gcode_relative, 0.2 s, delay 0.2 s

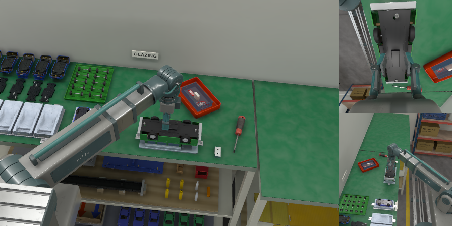R 493 -378 114, 0 0 -100, 100 0 0, 43. Base. Camera -562 -425 1337, 67 2 -74, 9 -99 5

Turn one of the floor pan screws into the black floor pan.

G91 G1 X-0.4 Y25.0 Z0.4
